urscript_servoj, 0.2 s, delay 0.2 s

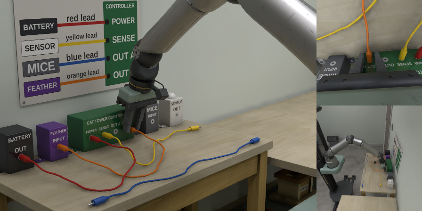R joints 2 50 -6 76 9 37 -12, 733 -61 44, 30 0 -95, 0 100 0, 26. Torso joints 468. Base. Camera -251 847 419, 68 -70 -23, -72 -70 0
servoj([0.0388, 0.8690, -0.0961, 1.3268, 0.1640, 0.6487, -0.2065])
rq_move(194)
set_torso([0.468])
set_base([0.000, 0.000, 0.0000])

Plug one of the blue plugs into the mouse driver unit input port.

servoj([0.0426, 0.7836, -0.1107, 1.4151, 0.1648, 0.6466, -0.1916])
